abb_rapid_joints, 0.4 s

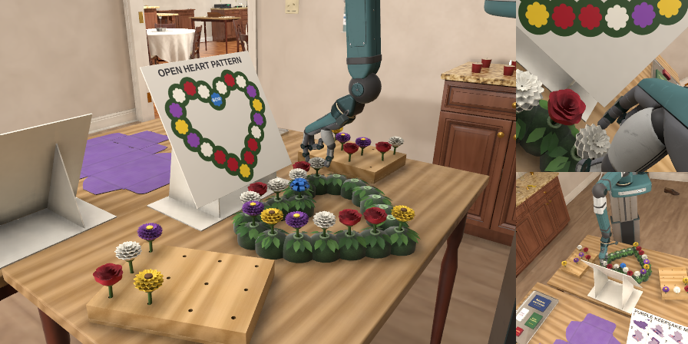R joints 34 83 104 -44 0, 442 -243 89, 0 0 -100, 83 -56 0, 28, tips 15 17 124, 15 77 126, 7 43 66. Torso joints 966. Camera 490 875 506, 9 -92 -38, -100 -9 -1
MoveAbsJ [34.4,83.1,103.6,-43.9,-0.1], vmax, fine, tool0;
g_MoveTo 28.3;
Set_thumb [14.5,16.7,124.3];
Set_index [14.5,76.7,125.6];
Set_middle [6.6,43.3,66.0];
Set_torso [966.0];

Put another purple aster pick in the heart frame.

MoveAbsJ [36.1,77.4,108.4,-43.0,-0.1], vmax, fine, tool0;
g_MoveTo 42.2;
Set_thumb [15.0,7.1,124.3];
Set_index [14.6,87.3,125.6];
Set_middle [6.6,43.2,72.5];
